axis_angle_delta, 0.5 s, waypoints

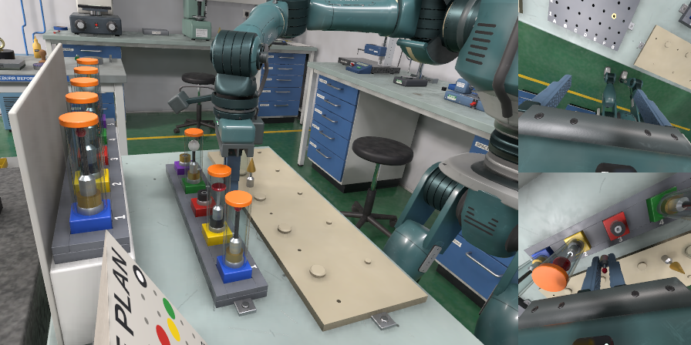R 542 -170 937, 0 0 -100, -34 -94 0, 15. L 370 250 1159, 0 0 -100, 0 -100 0, 110. Base. Camera 794 304 1213, -49 -76 -42, -86 51 8

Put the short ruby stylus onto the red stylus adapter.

right position: 2.8 -4.5 0.4; rotation: -0.01 0.00 1.00 37.7; gripper: 1.1
left position: 0.0 0.0 0.0
